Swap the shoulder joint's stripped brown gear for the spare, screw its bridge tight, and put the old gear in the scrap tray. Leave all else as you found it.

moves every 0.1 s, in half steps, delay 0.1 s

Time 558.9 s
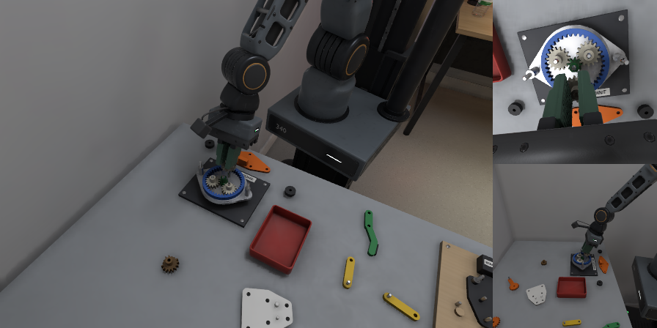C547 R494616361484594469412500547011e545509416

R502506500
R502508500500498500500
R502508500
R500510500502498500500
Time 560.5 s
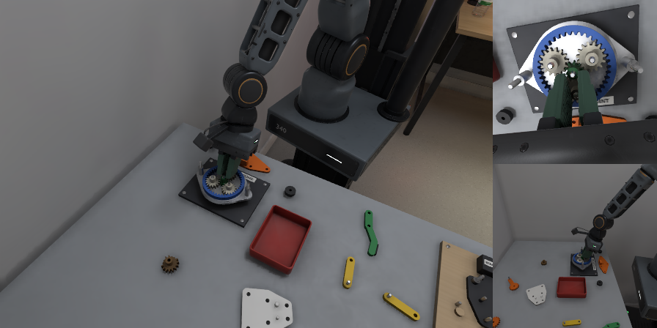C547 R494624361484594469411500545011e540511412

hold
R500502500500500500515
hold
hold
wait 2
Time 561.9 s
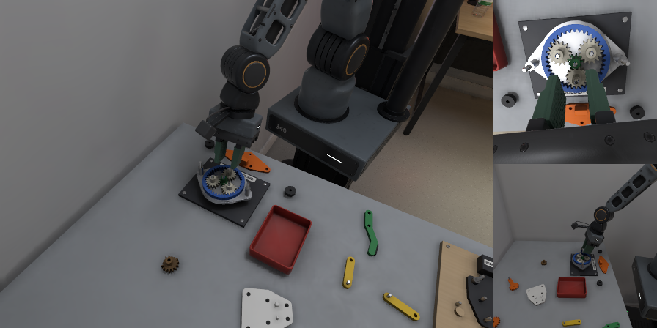C547 R494614362486595472405496532026e546509417

R512496525512466505500
R514498527512464505500
R514500529512464505500
R514500529512464505500
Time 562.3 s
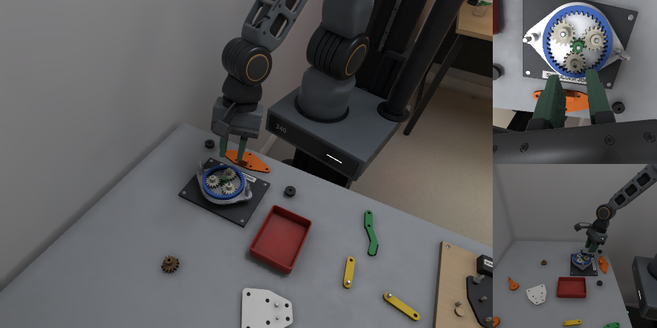C547 R497613367488597477401490507026e549508420

R512502527512464505500
R512502525510466503500
R512504525510466503500
R510506523510464503500
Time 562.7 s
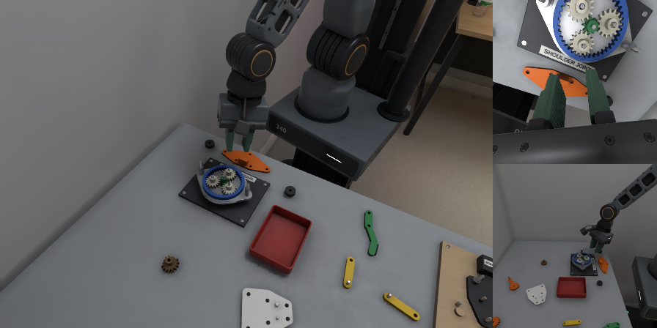C547 R500614373491598482403487481026e551508422

R510510521512464501500
R509512519510464501500
R507514517510464501500
R507516515510464501500
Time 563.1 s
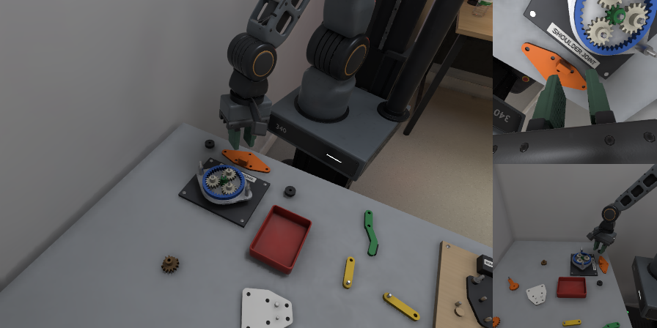C547 R502616377494599487411488455026e550508422

R507520513510464501500
R505522510508464501500
R504524506508464499500
R502526504508464499500
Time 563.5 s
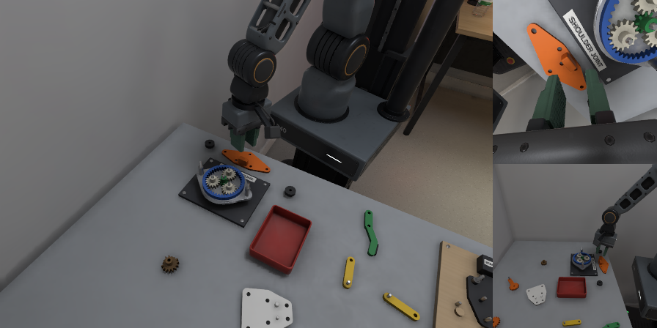C547 R503620380496600492426492433026e547508419

R502528502508464499500
R502528502508466499500
R500524502506470498500
R500520502504478498500
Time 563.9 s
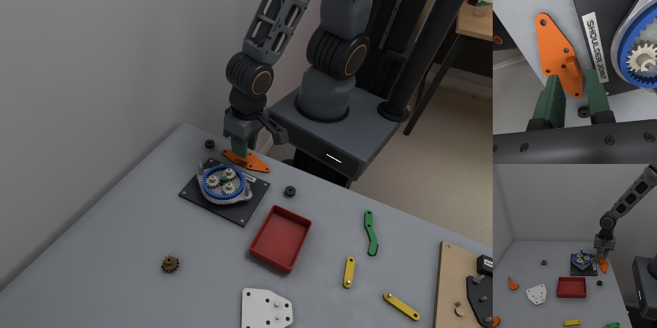C547 R503626380499600498445498416026e542510414

R500510502502488498500
R500504500
hold
R500500500500500500500
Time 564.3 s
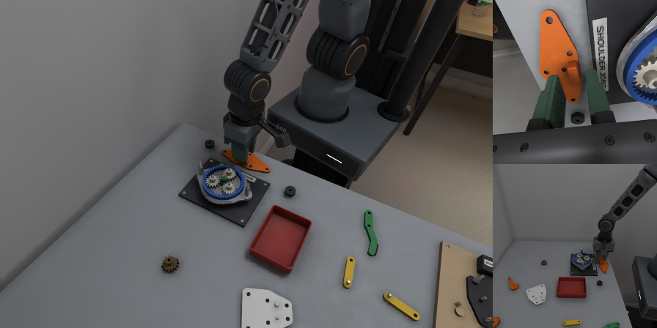C547 R503628380500600499452499412026e541511413

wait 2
R502518502
R502534502502498500500
R502540502
R500532500
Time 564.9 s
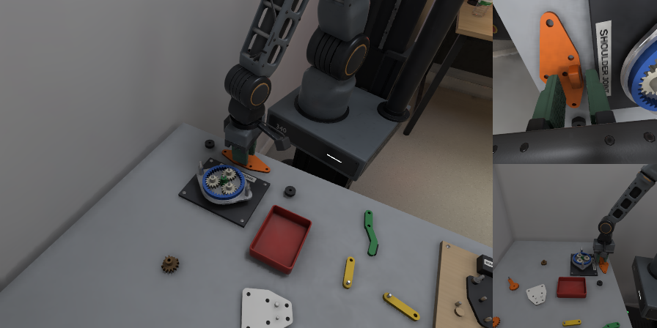C547 R503631381500600500453500412026e538512411

R502518500
R500506500
hold
hold
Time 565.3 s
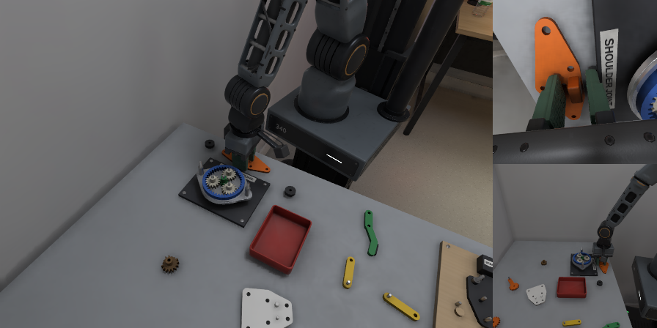C547 R503636381500600500453500412026e535513408

R500500500500500500480
hold
hold
hold
hold
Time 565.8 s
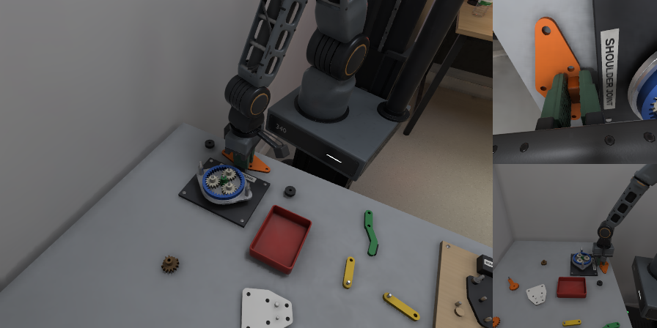C547 R503636381500600500453500412011e535513408

hold
R500494500
R498468498
R496436494
R491414481
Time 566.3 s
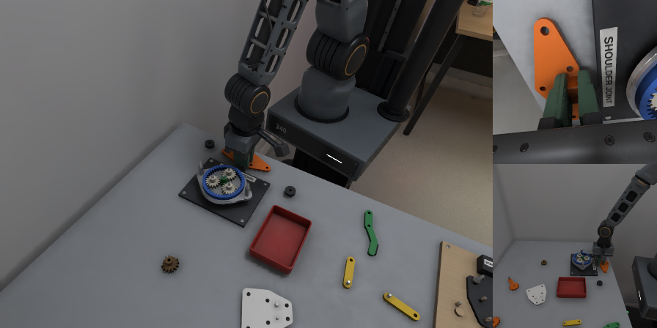C547 R503631380500600500453500412011e540511412

R484408467
R472420444
R463440425498500500500
R457466411
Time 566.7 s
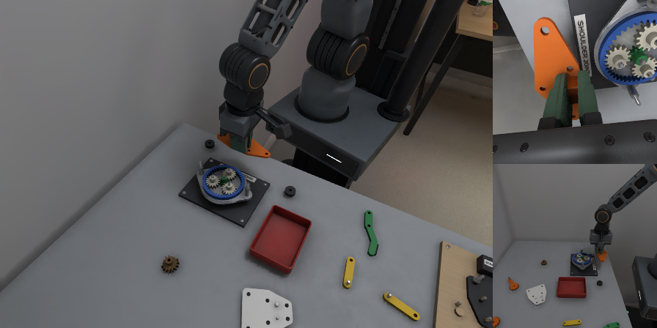C547 R499614372499600500453500412011e544509415

R457486411
R467508433
R481524460
R493528483
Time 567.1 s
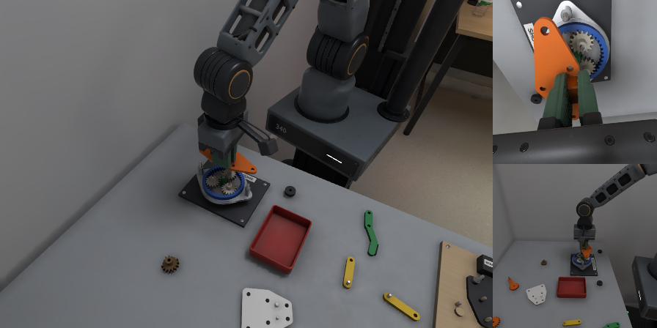C547 R492612357500600500453500412011e537514406

R498522496
R500512502
hold
hold
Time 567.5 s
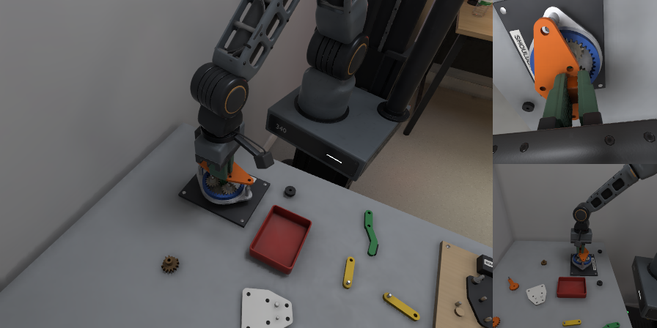C547 R491616355499600499453499412011e536515404

R500500500
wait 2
R500500500
R498502500502500498500
R498506500
R498510500
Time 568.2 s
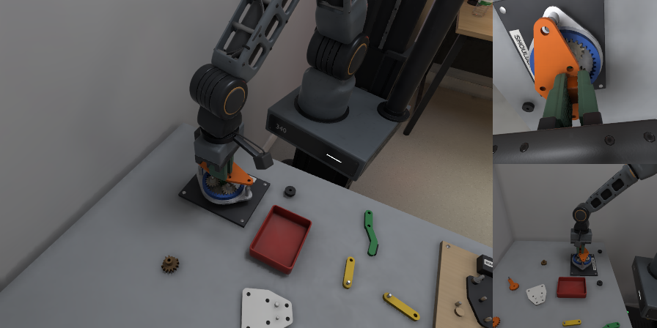C547 R491617355500600500453500412011e535515403

R500510500
R500512500
R500512500
R500512500
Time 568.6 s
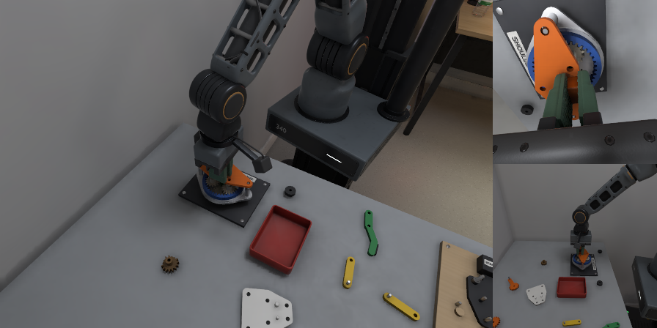C547 R491619355500600500453500412011e534516402

R500510500
R500510500
R500508500
hold
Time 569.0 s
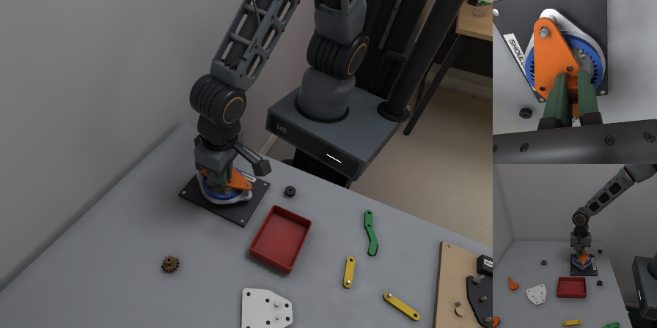C547 R491621355500600500453500412011e534517401

hold
R500502500500500500527
hold
hold
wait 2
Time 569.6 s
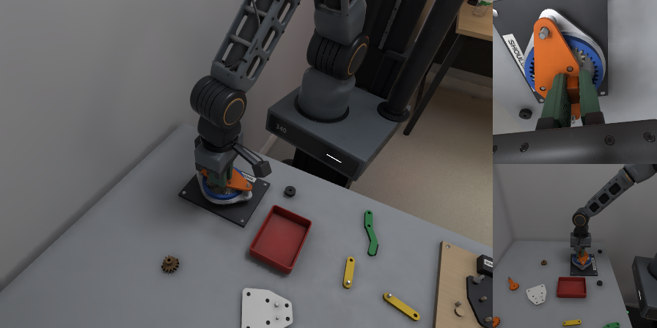C547 R491621355500600500453500412022e533517401

hold
hold
hold
R500494500500502500500
R500472504500504500500
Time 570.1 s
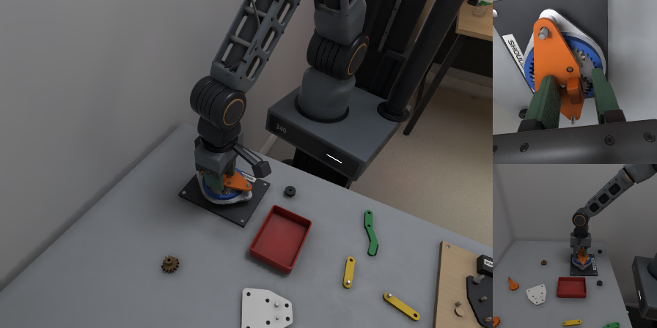C547 R491621355500600500453500412038e534516401

R497450512498510502500
R493454538493518508500
R487472563489524511500
R482490577485526515500
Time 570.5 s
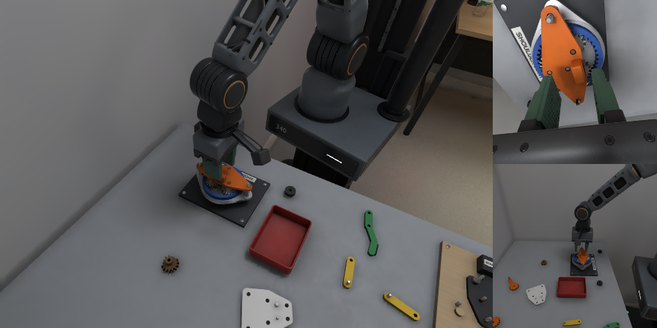C547 R490614361496600497445496417038e539512410

R478498579485526515500
R478508577489526513500
R478516575495526508500
R481528573504526496500
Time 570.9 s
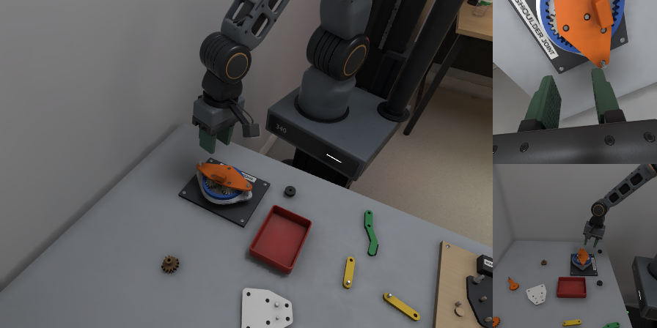C547 R486614377486598489431482430038e543509419

R483536569511526485500
R485544569512526479500
R485548567511526481500
R488552549507524486500
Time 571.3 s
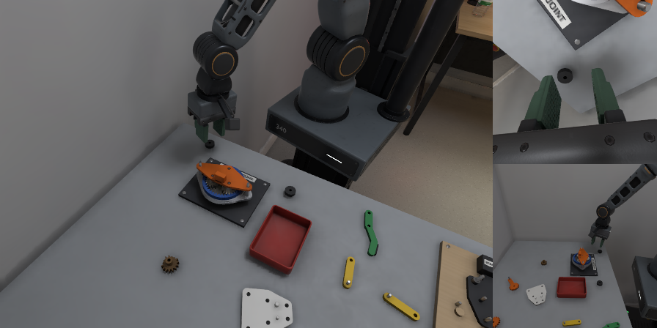C547 R482622391495600497418494443038e535512418

R494550526505520492500
R499532508
R500512502502504500500
hold
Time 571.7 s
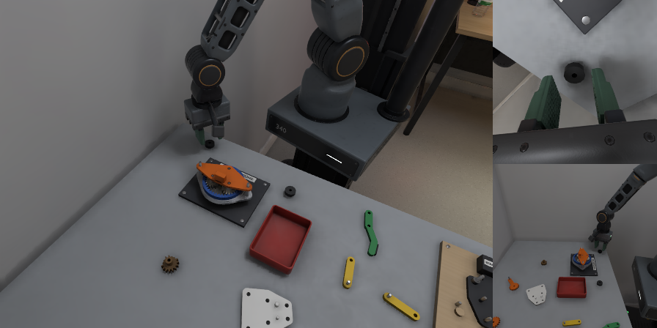C547 R481630396500600500412500453038e528514416

hold
R500504500500510500500
R500508500500520500500
R502514500500530500500
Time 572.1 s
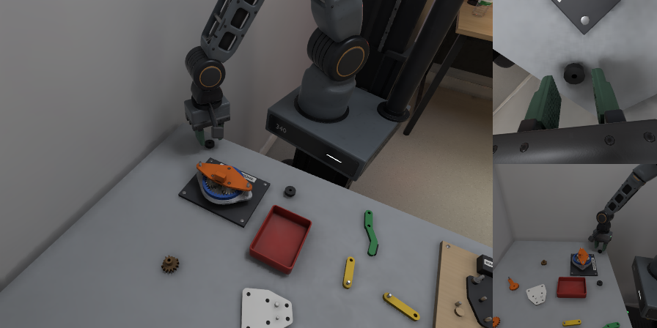C547 R481630396500600500410500455038e528514416

R502516500500534500500
R500516500500532500500
R500514500500528500500
R500518500500520500500
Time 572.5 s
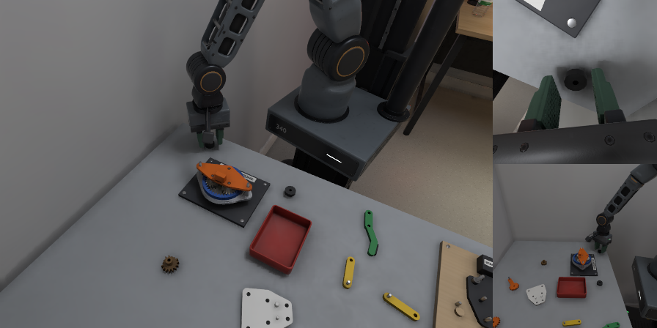C547 R481634396500600500402500479038e525516415

R500520500500510500500
R500514500
hold
hold
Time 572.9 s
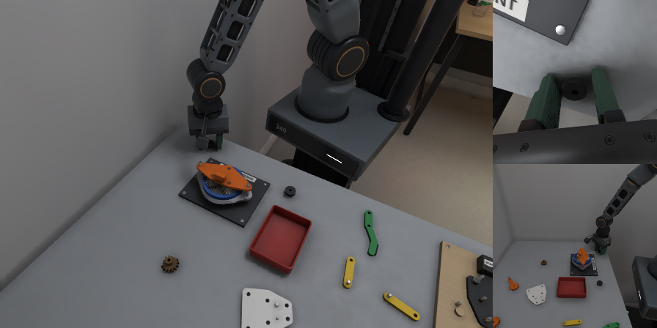C547 R481637396500600500401500486038e523517414

hold
R500498500500500500481
hold
R500500500
hold
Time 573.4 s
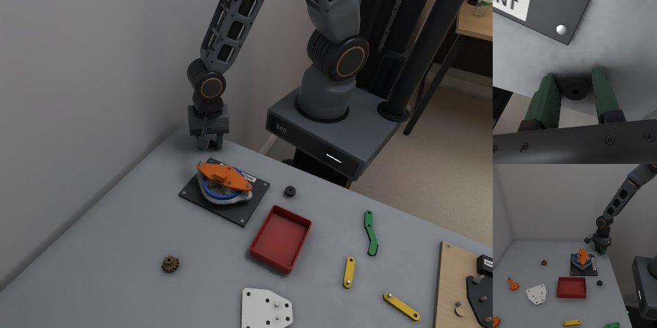C547 R481637396500600500401500486038e524517414

hold
hold
hold
hold
R500496500500498500500
